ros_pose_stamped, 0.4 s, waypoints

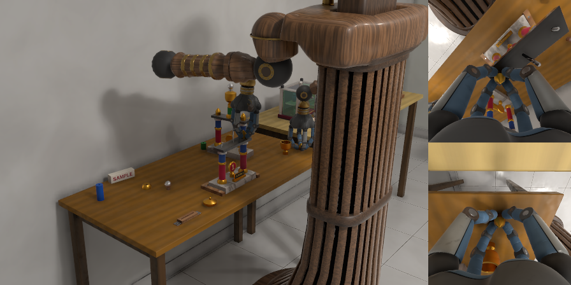R 431 -537 739, 0 0 -100, -71 70 0, 23, tips 0 -21 179, 21 -1 179, 0 22 178, -22 0 179. L 446 -74 934, 0 9 -100, -6 99 9, 20, tips 0 21 179, 20 1 179, 1 -19 177, -20 1 177. Base. Camera -878 1619 1713, 62 -70 -36, -75 -66 -1
right_pose: {position: {x: 0.4313, y: -0.5369, z: 0.7387}, orientation: {x: 0.386, y: -0.923, z: 0.000, w: 0.000}}
right_gripper: {position: 0.0234}
right_thumb: {thumb_x: 0.0000, thumb_y: -0.0209, thumb_z: 0.1789}
right_index: {index_x: 0.0213, index_y: -0.0006, index_z: 0.1790}
right_middle: {middle_x: -0.0001, middle_y: 0.0221, middle_z: 0.1784}
right_ring: {ring_x: -0.0221, ring_y: 0.0002, ring_z: 0.1787}
left_pose: {position: {x: 0.4457, y: -0.0738, z: 0.9342}, orientation: {x: -0.029, y: 0.998, z: 0.047, w: 0.004}}
left_gripper: {position: 0.0205}
left_thumb: {thumb_x: 0.0000, thumb_y: 0.0206, thumb_z: 0.1794}
left_index: {index_x: 0.0201, index_y: 0.0008, index_z: 0.1786}
left_middle: {middle_x: 0.0007, middle_y: -0.0195, middle_z: 0.1774}
left_ring: {ring_x: -0.0203, ring_y: 0.0010, ring_z: 0.1772}
base: {forward: 0.0000, left: 0.0000, turn_left: 0.000}

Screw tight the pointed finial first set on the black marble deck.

right_pose: {position: {x: 0.4313, y: -0.5367, z: 0.7389}, orientation: {x: 0.386, y: -0.923, z: 0.000, w: 0.000}}
right_gripper: {position: 0.0087}
right_thumb: {thumb_x: 0.0000, thumb_y: -0.0170, thumb_z: 0.1770}
right_index: {index_x: 0.0170, index_y: -0.0008, index_z: 0.1769}
right_middle: {middle_x: 0.0000, middle_y: 0.0173, middle_z: 0.1760}
right_ring: {ring_x: -0.0184, ring_y: 0.0002, ring_z: 0.1771}
left_pose: {position: {x: 0.4460, y: -0.0738, z: 0.9326}, orientation: {x: 0.339, y: 0.940, z: 0.045, w: -0.018}}
left_gripper: {position: 0.0055}
left_thumb: {thumb_x: 0.0000, thumb_y: 0.0029, thumb_z: 0.1692}
left_index: {index_x: -0.0026, index_y: 0.0017, index_z: 0.1653}
left_middle: {middle_x: 0.0027, middle_y: 0.0014, middle_z: 0.1665}
left_ring: {ring_x: 0.0006, ring_y: -0.0018, ring_z: 0.1652}
